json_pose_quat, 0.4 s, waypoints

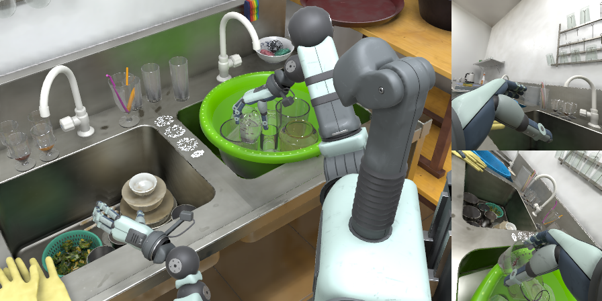R 326 -518 396, 11 13 -99, 99 -10 9, 65, tips 13 -3 105, 18 74 106, 3 76 105, -11 71 102. L 569 -154 395, 58 -78 -24, -75 -39 -53, 81, tips 13 10 103, 17 -89 104, 3 -89 106, -11 -90 103. Camera 161 598 1257, 16 -75 -65, -98 -18 -3
{"right": {"position": [0.326, -0.518, 0.396], "rotation": [0.012, -0.738, -0.670, -0.082], "gripper": 0.065, "thumb": [0.013, -0.003, 0.105], "index": [0.018, 0.074, 0.106], "middle": [0.003, 0.076, 0.105], "ring": [-0.011, 0.071, 0.102]}, "left": {"position": [0.569, -0.154, 0.395], "rotation": [0.107, 0.572, -0.541, 0.607], "gripper": 0.081, "thumb": [0.013, 0.010, 0.103], "index": [0.017, -0.089, 0.104], "middle": [0.003, -0.089, 0.106], "ring": [-0.011, -0.090, 0.103]}}

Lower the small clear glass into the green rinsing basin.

{"right": {"position": [0.248, -0.574, 0.393], "rotation": [0.000, -0.676, -0.737, -0.030], "gripper": 0.049, "thumb": [0.012, 0.007, 0.106], "index": [0.017, 0.066, 0.106], "middle": [0.003, 0.071, 0.105], "ring": [-0.010, 0.069, 0.102]}, "left": {"position": [0.569, -0.153, 0.395]}}
